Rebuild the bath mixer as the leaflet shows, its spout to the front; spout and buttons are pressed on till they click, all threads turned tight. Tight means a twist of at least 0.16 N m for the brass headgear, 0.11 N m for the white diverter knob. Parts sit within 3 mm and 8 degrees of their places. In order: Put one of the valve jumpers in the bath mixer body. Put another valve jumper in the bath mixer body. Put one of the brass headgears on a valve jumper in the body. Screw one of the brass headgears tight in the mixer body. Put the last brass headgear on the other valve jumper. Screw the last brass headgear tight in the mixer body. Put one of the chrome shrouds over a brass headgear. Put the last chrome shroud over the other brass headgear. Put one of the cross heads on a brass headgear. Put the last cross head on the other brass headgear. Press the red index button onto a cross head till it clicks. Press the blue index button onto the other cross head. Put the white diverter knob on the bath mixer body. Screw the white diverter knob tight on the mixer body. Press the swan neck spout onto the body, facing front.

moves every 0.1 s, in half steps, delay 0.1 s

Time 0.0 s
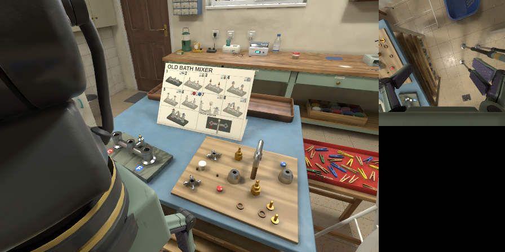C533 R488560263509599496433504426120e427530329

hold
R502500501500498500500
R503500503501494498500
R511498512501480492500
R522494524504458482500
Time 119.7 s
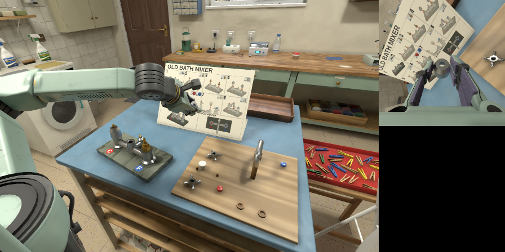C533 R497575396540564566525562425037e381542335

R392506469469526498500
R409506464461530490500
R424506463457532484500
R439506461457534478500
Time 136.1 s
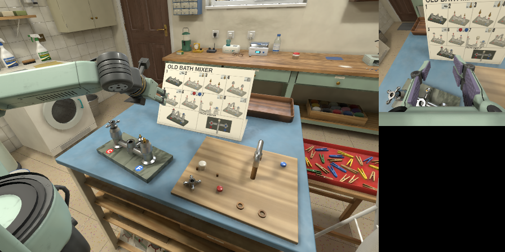C533 R478567396521561576594507468052e379541332

R588520405483522501500
R575534398474522508500e551486544
R560546400466520514500e559506557
R542560411459518522500e561510558
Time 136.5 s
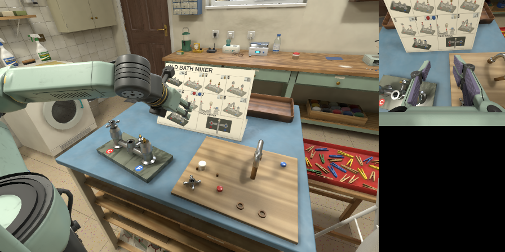C533 R495571378531570565589504454052e386538338

R528570421457516528500e560502549
R517574430454514531500
R508576435454512531500
R504578442454512531500
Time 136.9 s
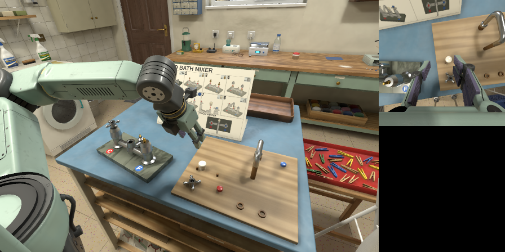C533 R502587359519593533581504442052e403539351

R502578450457512528500
R500572462465510522500
R499566472474506517500
R499548485487502508500
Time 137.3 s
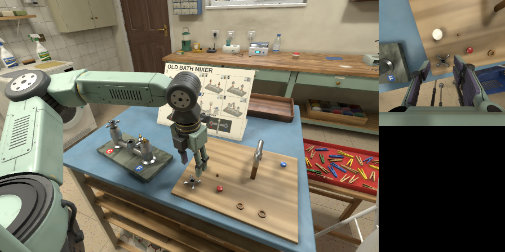C533 R502602350504600506576501435052e411544357

R500534494
R500516500
hold
hold
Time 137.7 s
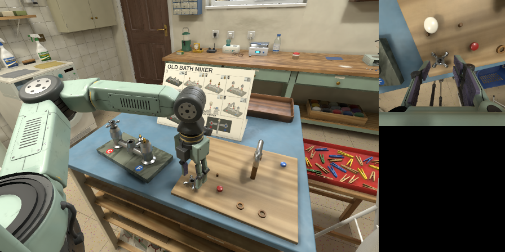C533 R502610348500600500575500434052e413547359

hold
R500504500498494499500
R501512503498490499500
R501524503500492500500
R500532500
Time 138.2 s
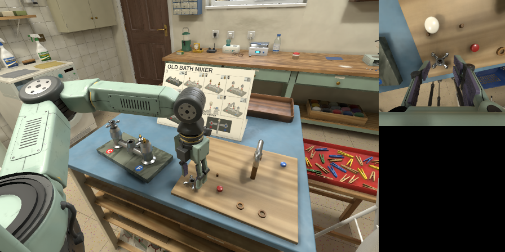C533 R502611348500600500578500437052e413548359

R500526500
R500516500
hold
R501502498
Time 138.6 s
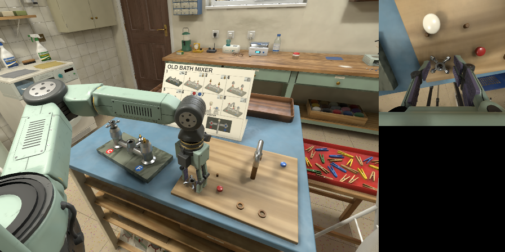C533 R502616348500600500579500438052e413550360

R500500500500500500460
R500500500500500500460
R500500500500500500460
R500500500500500500460
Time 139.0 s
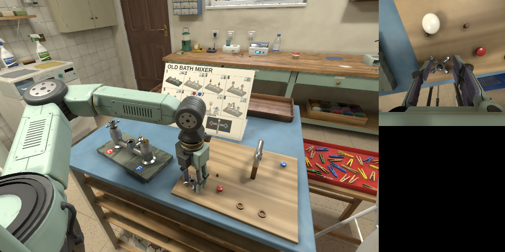C533 R503616348500600500579500438042e413550360

R500500500500500500462
hold
hold
hold
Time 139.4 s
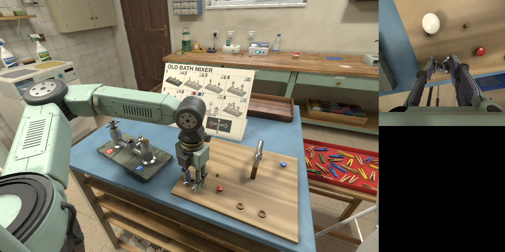C533 R503616348500600500579500438036e413550360

hold
hold
R500486500
R500466500501500498500
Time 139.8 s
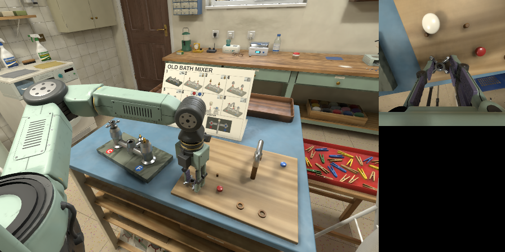C533 R503616348500600500579500438036e413549360

R497436503508498494500e485476487
R494412504516494489500
R494394506525492481500
R492384510531490474500
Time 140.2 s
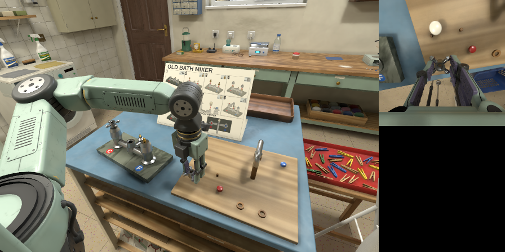C533 R502601349507599509580500440036e407542355

R490380511535488471500
R489382513536488472500e449472456
R487384515537488470500
R483380520536486468500
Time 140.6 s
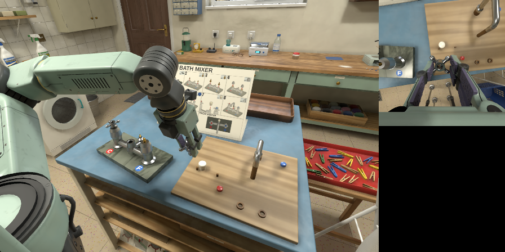C533 R500575351525590535585498447036e396535345

R473384525533482469500
R462394534533478471500
R437418551526470477500
R411448566516464484500
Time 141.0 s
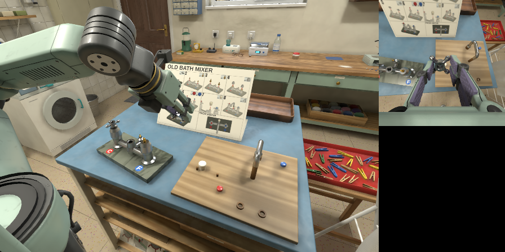C533 R493552357536572560590490458036e384535334

R398488574499458491500e448530458
R404520568482460498500
R424550551463466505500
R447570533449472509500
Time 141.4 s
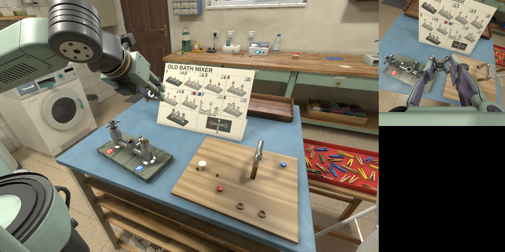C533 R472551371521574564598484486036e376540327

R466578520442478511500
R477578512439482512500
R481578506441486512500
R485576506448488510500
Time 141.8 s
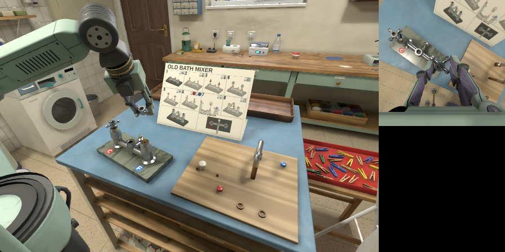C533 R466566375509594534599489505036e379540331

R489574503457488509500
R493566502470492507500e514514521
R497550501486496504500e504502506
R498534499e499494496
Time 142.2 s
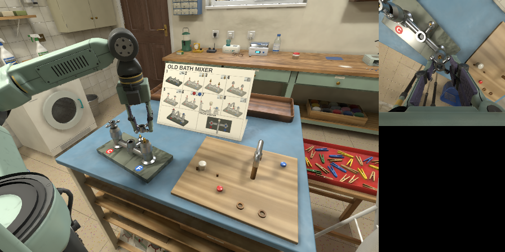C533 R463583376500600501599500515036e383543338

R498514499500500500500e498492493
Re499494496
hold
hold
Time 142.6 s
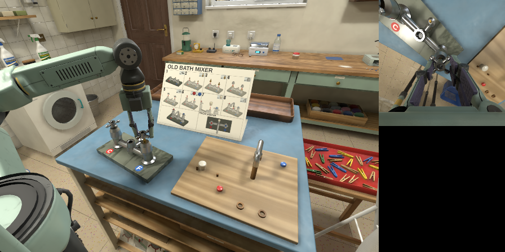C533 R463586376500600500599500516036e383542337

R500500500
R502504501
R502508501
R500510500500498500500
R500510500
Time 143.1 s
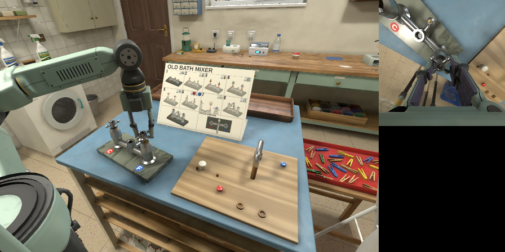C533 R463587376500600500599500516036e383542337

R500510500
R500508500
R500508500
R500508500
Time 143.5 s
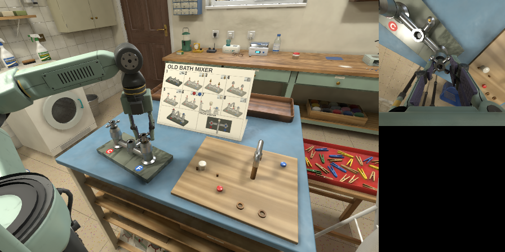C533 R463589376500600500599500517036e382543337

R500506500
hold
hold
R500502500500500500513
hold
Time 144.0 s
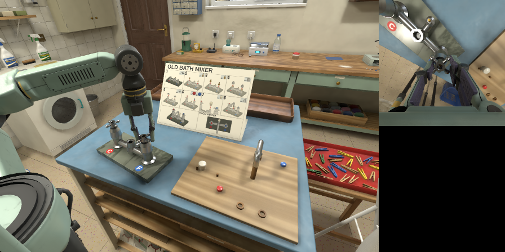C533 R463590376500600500599500517036e382544337

hold
hold
hold
hold
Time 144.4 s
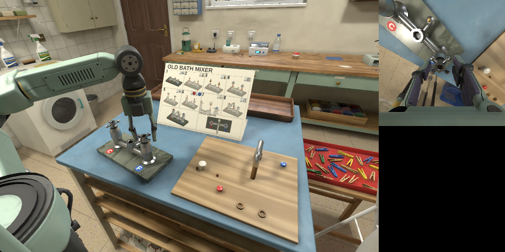C533 R463590376500600500599500517049e382544337

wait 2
R501486498
R502470501502502501500
R506452506511504497500
R513444513525508494500
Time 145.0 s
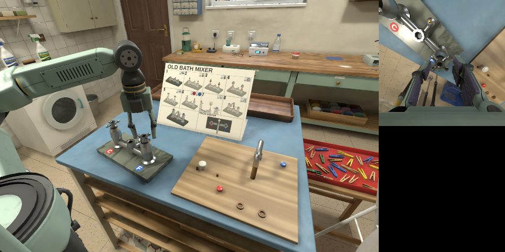C533 R464584376501600504599499515049e383541336

R524456518542512488500
R532472525555516486484
R539484529561518488500
R547488530563520489500e480522489
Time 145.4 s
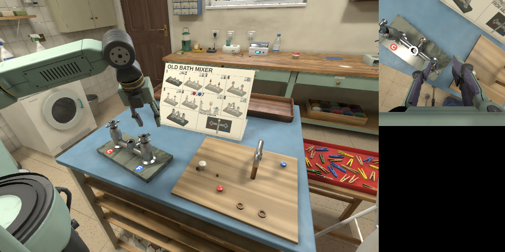C533 R470577381511592538599488502042e379540332

R564490529561524488500e491524503
R579490528556524489500e507514517
R602490523547528490500e531508540
R620494512536530493500
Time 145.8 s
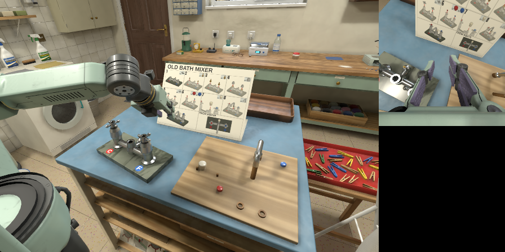C533 R487575387526568568596485478033e381543336

R630498490523532495500
R627500466509534499500
R612504433501534503500
R594510405496534507500e562480535
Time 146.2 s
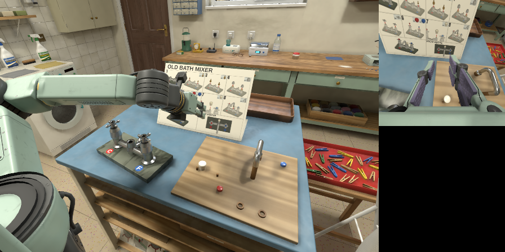C533 R513575381543561566588487454033e396542349

R565520391487532515500e562486529
R544534392479530527500e567508539
R527550404471528537500e574508539
R513560420467524544500e574496530
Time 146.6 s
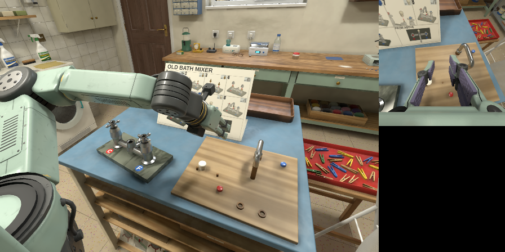C533 R524581359544577547578494437033e410541356

R504566436464520547500e574496526
R498566447462518546500
R495568456462518546500
R493568462463516543500
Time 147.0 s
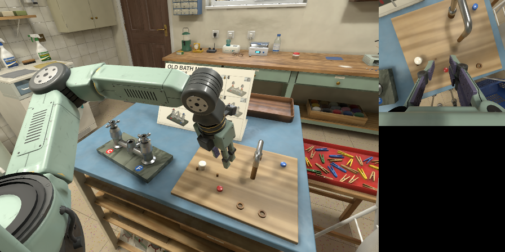C533 R524596347518597518569501427033e426541361

R493566470470512534500
R494562479477510524500
R497546489487506513500
R499532497
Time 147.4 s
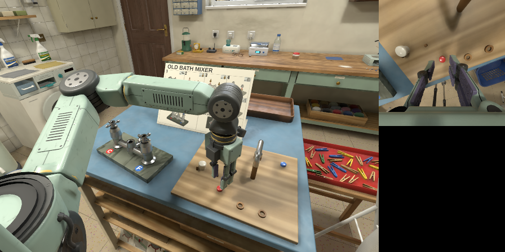C533 R523608342501600500563500422033e434546364

R500516500
hold
hold
R500506500
R502514501
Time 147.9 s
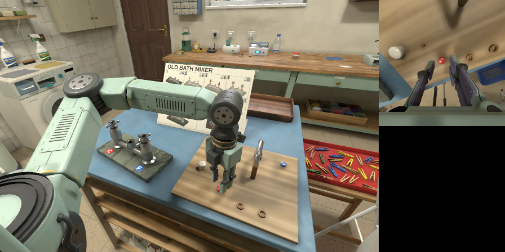C533 R523611342500600500563500422033e435548365

R502520501
R500522500
R500518500
R500512500
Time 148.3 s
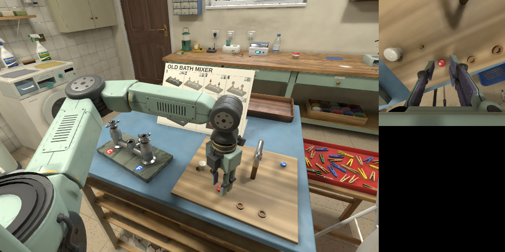C533 R523614342500600500563500422033e436550365

R500506500
hold
hold
R500500500500500500467
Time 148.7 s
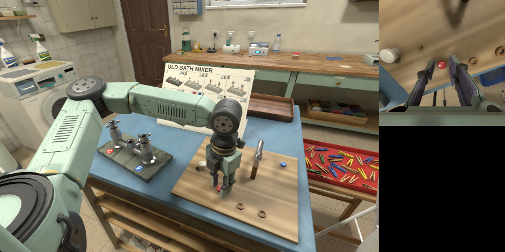C533 R523616342500600500563500422033e436550366

hold
hold
hold
hold
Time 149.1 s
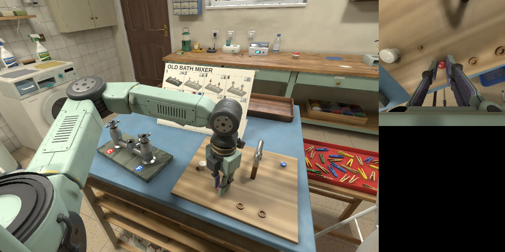C533 R523616342500600500563500422017e436550366

hold
hold
hold
hold
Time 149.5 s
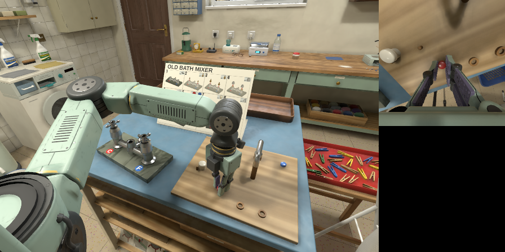C533 R523616342500600500563500422016e436550366

hold
R500486500
R499468502503498499500
R499446510509494490500
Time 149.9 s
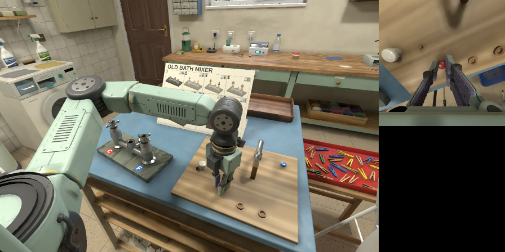C533 R523614342500600500563500422016e436550365

R500428521518490483500
R497422535528486471500e442464479
R494424544535482463500e426470474
R490428549536480459500e419478471
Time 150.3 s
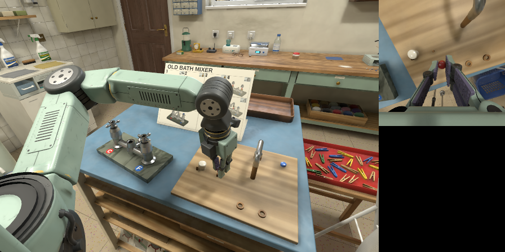C533 R522597349519596521571501430016e424541361

R486430556536480459500
R476434566536478459500
R467438575533476462500
R453446588530476468500
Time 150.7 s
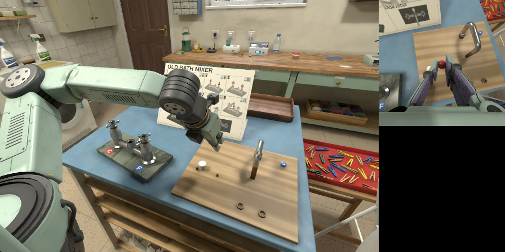C533 R517582363539578549581496442016e405540353

R440456594525474475500
R426470598520472483500
R416480597516472490500
R405490591512472495500
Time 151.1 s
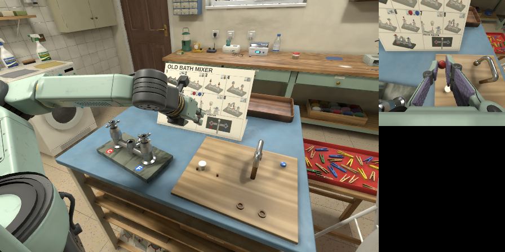C533 R502575383537564568590492458016e389546345

R394496585508472501500
R384498572506470502500
R381500556503470503500
R374500539499470504500e449504437
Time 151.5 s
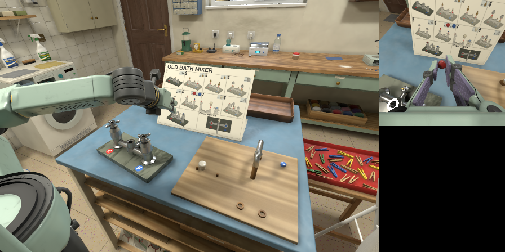C533 R481574397524560576597493475016e379549337

R367500526493468502500e449502431
R368502512484468499500e455500431
R375504503473468498500e466500443
R389506499459470495500
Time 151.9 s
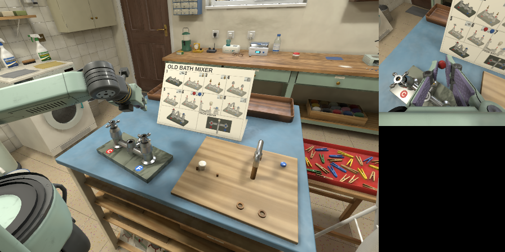C533 R453575402507567574600492498016e369551322

R408506497447472493500
R432508497442474492500
R449508496439476493500
R461508496439478493500
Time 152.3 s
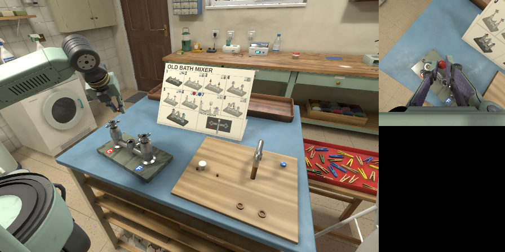C533 R433576401499592539597491524016e369547320

R470510496443480494500
R478518497451484497500
R484524499463488498500e527486532
R492526499479492501500e517484514
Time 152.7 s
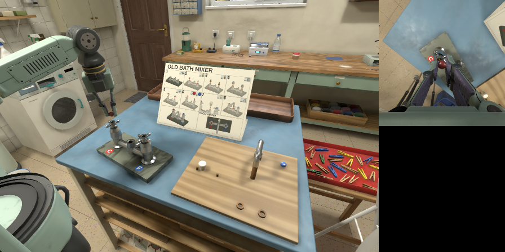C533 R428579400500600507593497537016e374545327

R496524499491496501500e506488502
R500516500e501494498
hold
hold
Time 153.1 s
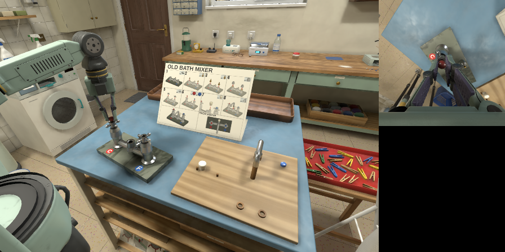C533 R427583400500600500592501539016e376542329

hold
R500502500
R500506500
R500508500
R500510500
R500510500
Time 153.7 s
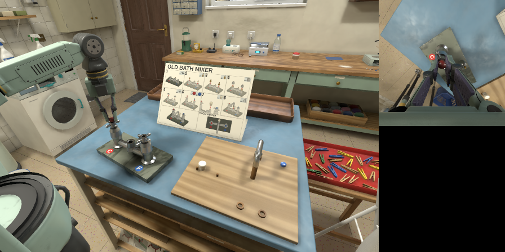C533 R427585400500600500592500539016e376543329

R500510500
R501510498
R501512498
R500514500
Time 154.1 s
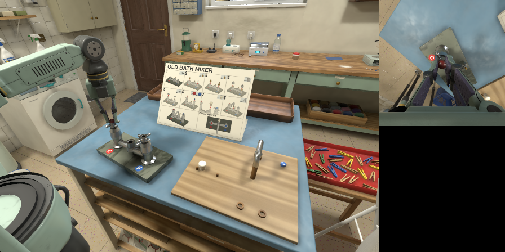C533 R427586400500600500592500539016e375543329

hold
hold
R502508501
R502504501
R502502501
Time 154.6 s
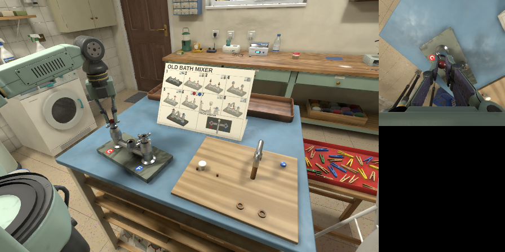C533 R427586400500600500592500539016e375543329

hold
hold
R502502501501500498514
hold
hold
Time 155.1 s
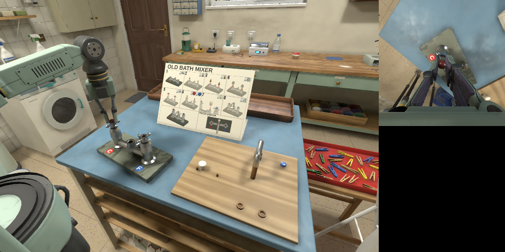C533 R427586400500600500592500540020e375544329

hold
hold
hold
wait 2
R500486500
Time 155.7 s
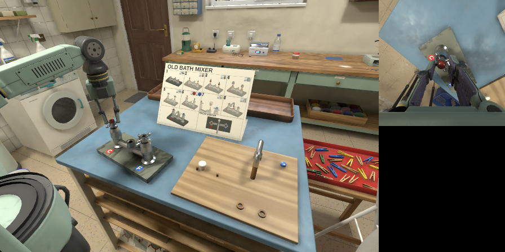C533 R427586400500600500592500539030e375544329

R503470499502502501500
R513460498515506501500
R525460495532512500503
R538468493546518500500
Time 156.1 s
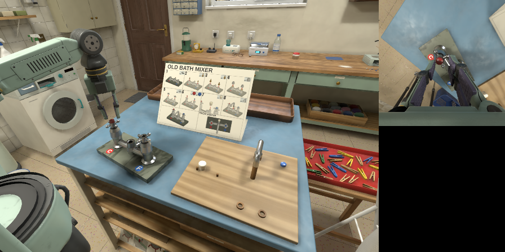C533 R430579400500599512594496535032e374540325

R551482493556522502500
R562490491560524503500
R571492488558524502500
R587492484554526503500e489516490
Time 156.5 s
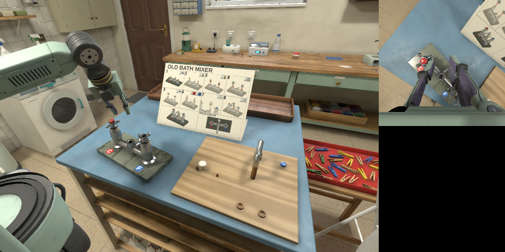C533 R441576398502588547598488517033e369541318

R601494480547528503500
R616496475538528500500
R623498473526528498500
R629500471518528497500
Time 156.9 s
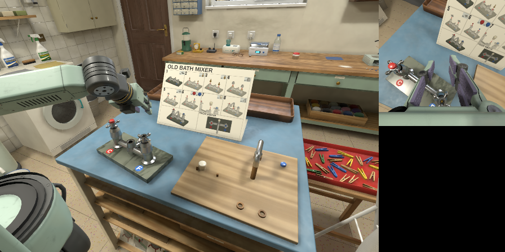C533 R467575393515567572599488491033e372542322

R630500469510528495500
R630498469506528494500
R632498469502528492500
R632500469501526492500
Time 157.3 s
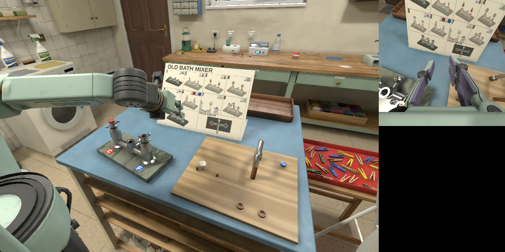C533 R495574387532562571594485470033e385540338

R630500469500526494500e585524580
R633500467501526496500e594526579
R630504469501526496500e596510561
R631504467501526498500
